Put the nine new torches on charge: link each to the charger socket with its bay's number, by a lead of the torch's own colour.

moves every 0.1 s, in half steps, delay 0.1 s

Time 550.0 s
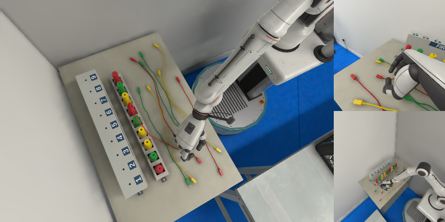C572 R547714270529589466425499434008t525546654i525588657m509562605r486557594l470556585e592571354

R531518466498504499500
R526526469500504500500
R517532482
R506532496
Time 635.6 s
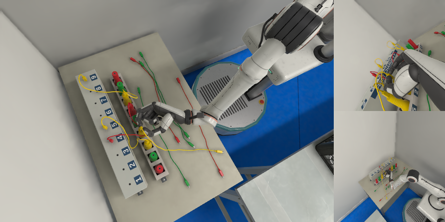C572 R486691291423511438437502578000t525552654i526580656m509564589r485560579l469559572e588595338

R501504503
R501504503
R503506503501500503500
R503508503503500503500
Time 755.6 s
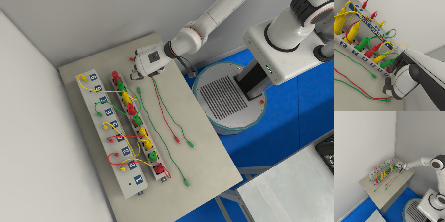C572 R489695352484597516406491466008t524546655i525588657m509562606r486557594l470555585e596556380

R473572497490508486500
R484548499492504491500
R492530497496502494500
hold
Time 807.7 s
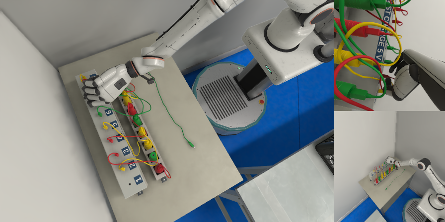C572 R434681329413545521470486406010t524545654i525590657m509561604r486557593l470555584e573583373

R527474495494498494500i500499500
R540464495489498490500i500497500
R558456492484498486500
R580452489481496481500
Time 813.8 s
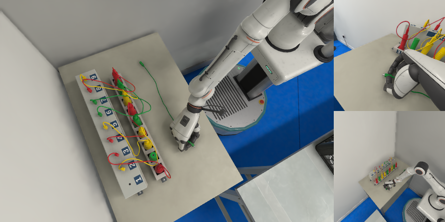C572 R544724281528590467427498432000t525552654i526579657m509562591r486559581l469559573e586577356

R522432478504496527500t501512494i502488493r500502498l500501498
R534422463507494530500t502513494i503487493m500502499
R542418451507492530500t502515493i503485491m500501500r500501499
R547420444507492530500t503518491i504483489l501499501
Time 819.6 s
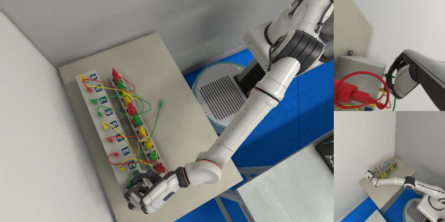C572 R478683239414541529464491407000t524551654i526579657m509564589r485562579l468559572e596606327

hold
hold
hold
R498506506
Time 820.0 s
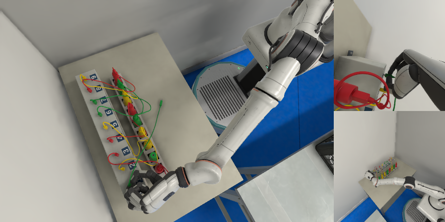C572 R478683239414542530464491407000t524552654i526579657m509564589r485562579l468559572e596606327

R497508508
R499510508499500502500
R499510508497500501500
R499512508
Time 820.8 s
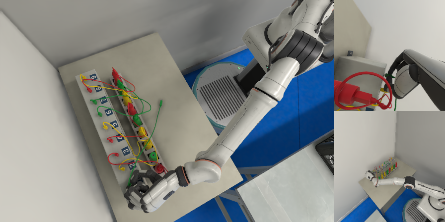C572 R478684239414541529464489407000t524552654i526579657m509564589r485562579l468559572e596606327

R499520510
R499520510500502500500
hold
hold
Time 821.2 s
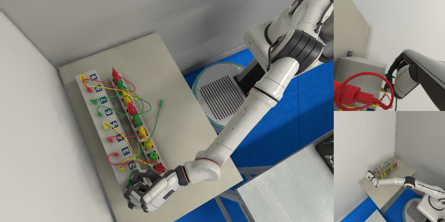C572 R478684239413542528464488407000t523552654i526579657m509564589r485562579l468559572e595606327

R501522511497500501500
R500526513493500502500
R499526510501500498500
R499524508510500497500
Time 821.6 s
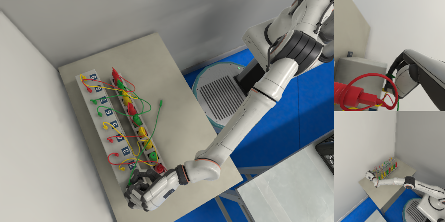C572 R478685240413541527464484408000t522552653i526579657m509564589r485562579l468559572e595607328

R499524508505500498500
R501524511498500499500
hold
R501524511500500500500
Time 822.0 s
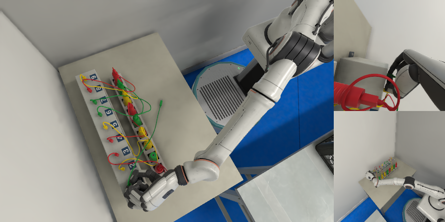C572 R477686240413541528464486408000t522553653i526580657m509564589r485562579l468559572e595608327

hold
hold
R502506507t504515493i503483490
R503492503500500500500t501505498i501494497
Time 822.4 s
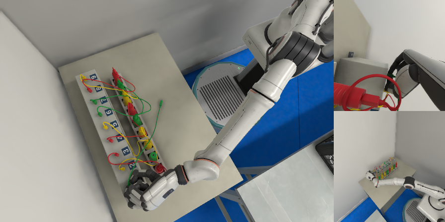C572 R477686240413541527464485408000t521553653i526580657m509564589r485562579l468559572e595608327

R502488501t500499500i500501500
R503488499t500499500
R509484499t500498500i500502500
R516480497t500498499i500502499
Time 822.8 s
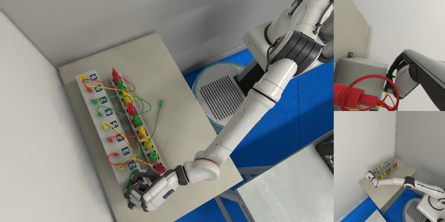C572 R477686239413542527464485408000t522551654i526580657m509564589r485562579l468559572e595607327

R525476494t500495500i499507499m500499503r500499502l500499502
R530476493t501495501i499506500m500498509r501495505l502496504
R527476495496504499500t502497501m500497510r500497508l501499506
R523476500491508495500m500498510r500499505l502497505
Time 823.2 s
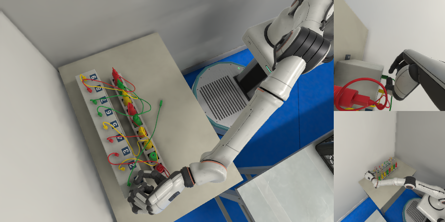C572 R481682238413541527464485408006t522548653i525586656m509564590r486561580l468559573e598602327

R530468512486512491500m500500503r500499503l501499508
R538452532483516488500t501500500m500500503r500501505
R541446560480522485500m500500503l500501504
R537444583481524483500m500500503r500501504l500500502
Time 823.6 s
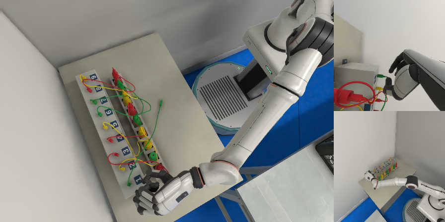C572 R488676239417547529458479412008t524546654i525588657m509561600r486558587l470555581e602593328

R537450595482526483500m500501503
R535460601484526484500r500499502
R533476607485526482500
R530488610485528482500r500499501
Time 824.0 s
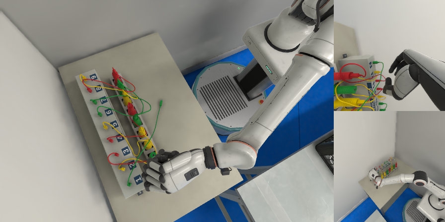C572 R498665259429562534440472425008t524546654i525588657m509562604r486558592l469555584e608573339

R529502607485528482500r500499501
R530512610485528482500
R527522611482528483500
R525528606484528484500
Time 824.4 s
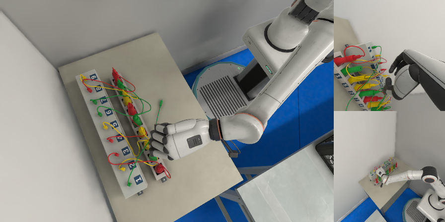C572 R505665282445575536424472442008t524546654i525588657m509562605r486557594l469555584e612560350

R521536605485528482500
R517544603483530481500
R512550601482530483500
R508558600481532483500
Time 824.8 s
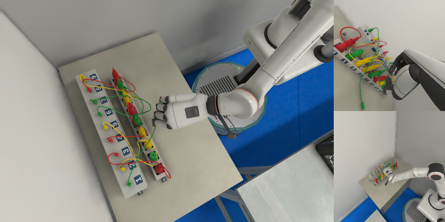C572 R510672301459585534412475459008t524546654i525588657m509562605r486557594l469555584e613555358

R500564591481532483500
R494574585481534481500
R489582575479534482500
R486586565478534484500
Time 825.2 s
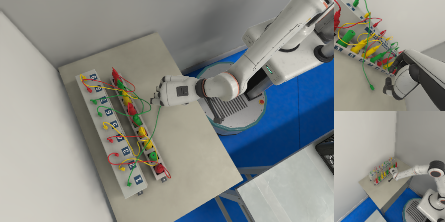C572 R512686321479594528403482485008t524546654i525588657m509562605r486557594l469555584e607555362

R490580547482530485500
R494568530483524488500
R497548514486518493500
R498528506491512497500
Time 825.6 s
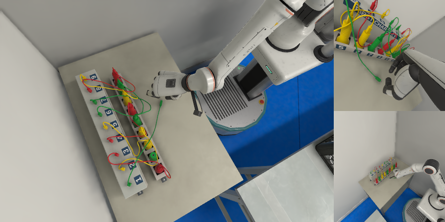C572 R510705332497599516401495510008t524546654i525588657m509562605r486557594l469555584e597562362

R501512503
R502502501
hold
hold
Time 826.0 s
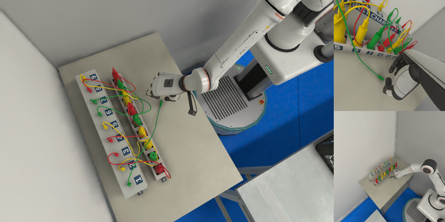C572 R510711333500599510402499518008t524546654i525588657m509562605r486557594l469555584e594564362

hold
hold
hold
R502500501
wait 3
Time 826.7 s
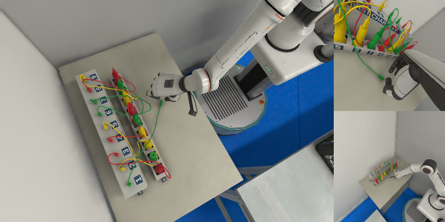C572 R510711333500599510402498518008t524546654i525588657m509562605r486557594l469555584e594564362

R498528495
R496558488501498498500
R497562490
R499542497
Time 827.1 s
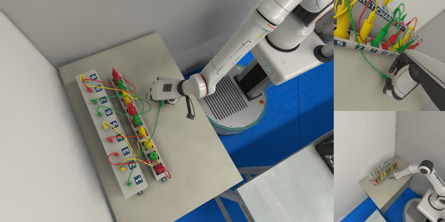C572 R510717332501599511401499517008t524546654i525588657m509562605r486557594l469555584e591569359

R502524501
R502516501
R501508503
R499502502
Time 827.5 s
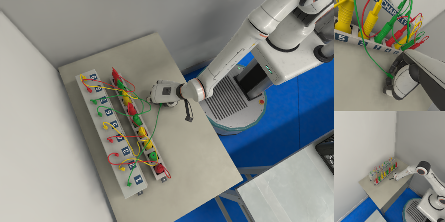C572 R509725331501599511401499517008t524546654i525588656m509562605r486557594l469555584e588573357

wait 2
Rt500502501i500498501
Rt500505501i500496501
hold
Rt500504500i500495500
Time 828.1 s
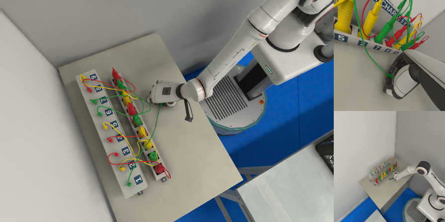C572 R509725331501599511401499517005t524548655i525586656m509562605r486557594l469555584e588574357

R504502501t500503499i500495500
Rt500503499i500495500
Rt501502498i501497499
Rt502510494i502490494m500500497r500501497l501501497
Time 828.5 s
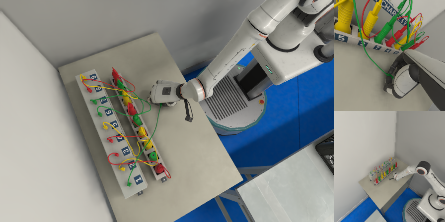C572 R509725331501599511401499517000t524551655i526581656m509562605r486557594l469555584e588574357

Rt503519490i504483490m500500495r500500496l501501496
Rt503521489i504481489r500500496
Ri502480489m500500495r500500496l501501496
Rt503521489m500500496r500500496
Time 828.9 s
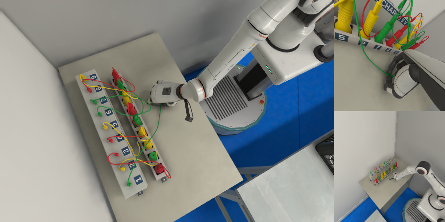C572 R509725331501599511401499517000t524553653i527580655m509562600r486557589l470556581e588574356

R501502503i504479488m500500496r500501496l501501497
Rm500500496r500501496l500501497
Rm500500496r499501496l500501497
Rm500500496r499501496l500501497
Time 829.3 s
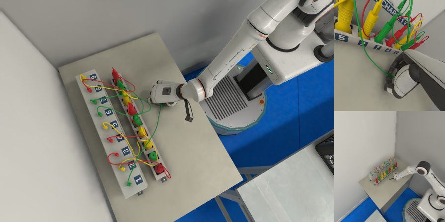C572 R509725331501599511401499517000t524553654i527580656m509562594r486558584l470558576e588574356

Rm500501496r499501497l500501497
R501496503497504503500
R501486503496508507500m500502498r500502498
R502472494492516512500
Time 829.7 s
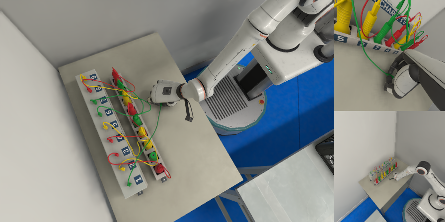C572 R509725331499600509402498519000t524553654i527580656m509563590r486559581l469559573e588573357

R502460482488522517500
R501456460484526522500
R501454441481528525500
R504456432478528528500
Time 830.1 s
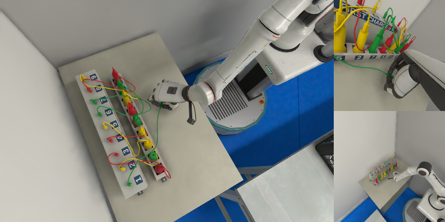C572 R509716324486599500408487536000t524553654i527580656m509564589r486560580l469559573e593570355

R506456426475528529500
R509458425473524531500
R512460428473522531500
R515460431470520532500
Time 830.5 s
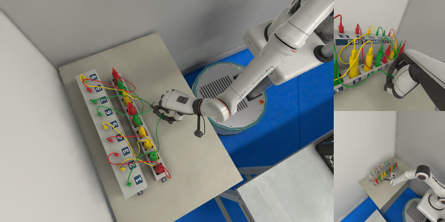C572 R509706307463592486421477557000t524553654i527580656m509564589r486560580l469559573e599571347

R515460433468518531500
R513460437468516531500
R510462440468514531500
R508462441466512533500
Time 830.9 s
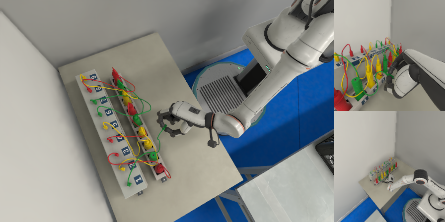C572 R510697292440576473436475573000t524553654i527580656m509564589r486560580l469559573e605574339

R503464442466512533500
R494466443464510532500
R485470444464506532500
R478476446464504532500
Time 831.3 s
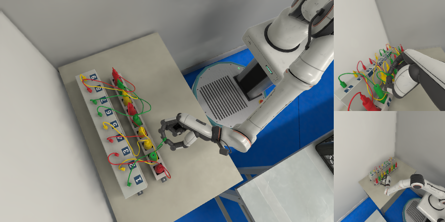C572 R509688278422550462448482583000t524553654i527580656m509564589r486560580l469559573e608581332

R473482449462502529500
R466496457464500524500
R464510469470498519500
R474518485478496514500
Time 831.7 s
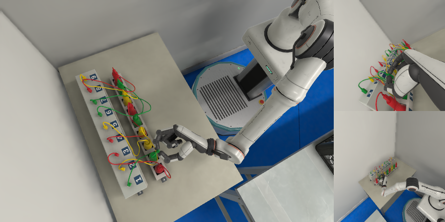C572 R503684267415525454452494587000t524553654i527580656m509564589r486560580l469559573e606594325

R487520495487496508500
R495512502
hold
Rt505521489i504479487r500501499
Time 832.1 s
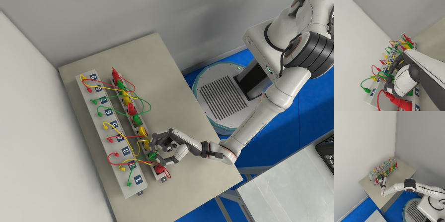C572 R499688265414514451450500587000t524553654i527580656m509564589r486560580l469559573e603603324

R501498503
hold
hold
hold
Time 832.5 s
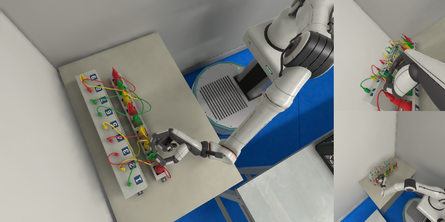C572 R499688265414514451450500587000t525552654i526580656m509564589r486561579l469559572e603602324

hold
R499504504498500506500
R499512504498500512500
R499514504499500510500
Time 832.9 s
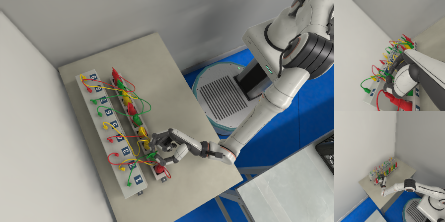C572 R499689265414512451450499587000t525552655i526580656m509564589r486561579l469559572e603603324

R501510503
R501506503
R501506503
R501504503
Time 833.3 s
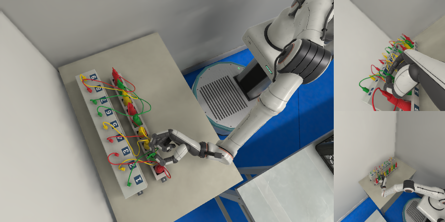C572 R499691265414509451450498587000t525552655i526580656m509564589r486561579l469559572e602608323

R502504505
R503504503502500501500
R501506503504502501500
R501508503503500503500
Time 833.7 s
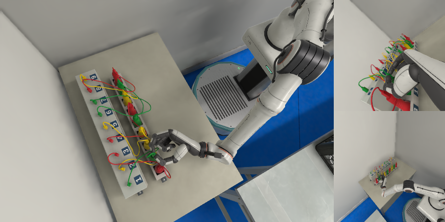C572 R499691265413509451450497587000t527552655i526579656m509564589r486561579l469559572e602609322

R501510503503500503500
R501510503504500501500
R501512503504500501500
R501512503504500501500
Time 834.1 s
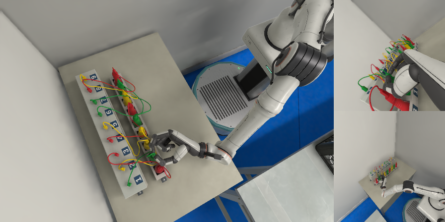C572 R499692265413508451450493587000t528552655i526579656m509564589r486561579l469559572e602612322

R501512503504500501500
Rt499521488
hold
hold
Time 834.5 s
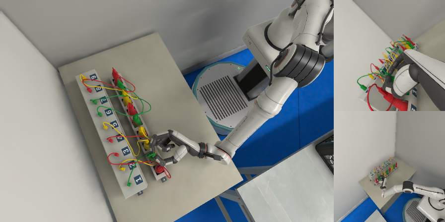C572 R499694265413509451450491586000t529552655i526579656m509564589r486561579l469559572e602613322

R501500503t498516492i503484491
R501496503t499506497i501494497
R504494501t500499500i500501500
R506494502t501498500
R511492506t501498500i500502500
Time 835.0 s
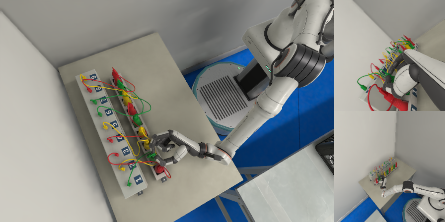C572 R499693265413509451450491586000t528552655i526580656m509564589r486561579l469559572e602612322

R517488512t501498500i500502500
R526484515t500495500i499506500m500499502r500499502l500499502
R531486519498500499500t497489500i498511500m500499508l501497504
R528486518i498511500m500499508r500497508l501498507
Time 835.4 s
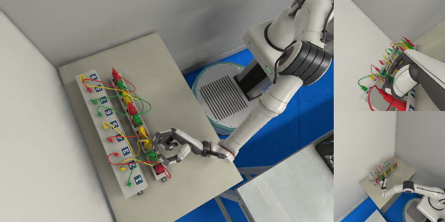C572 R503691267413509451450491586004t529548655i526584656m509564589r486561580l469559573e603609322

R522486516t497494500i499507500m499500509r500498506l501499505
R531476521500502500500t498498500m499499508l500499503
R543464528m500499507r500500503l500500502
R546442533l500500502
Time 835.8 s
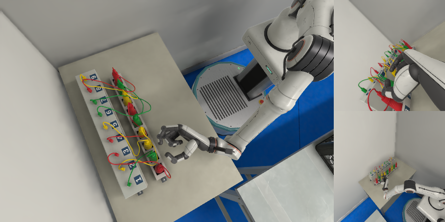C572 R508689270413509451450492586018t525539655i524594656m509563599r486558587l470556579e606602322

R543424540500502500500m500500502r500500503l501500502
R537412540r499500503l501500502
R531406538r499500503l501500503
R527406539r500500503
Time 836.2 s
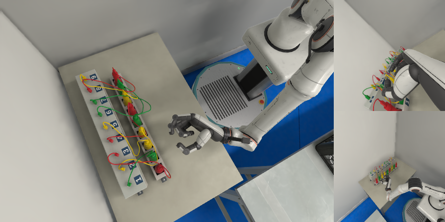C572 R519673278413510451450492586019t525539655i524595656m509562605r486558591l470556582e612584327

R525408538r500499502
R522418533499500504500
R518434527
R512452521
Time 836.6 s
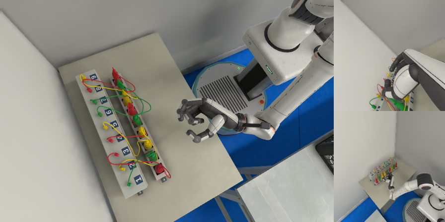C572 R524656285413510451450492586018t525539655i524595656m509562605r486557593l470556584e618567338

R508470513
R504486508
hold
hold
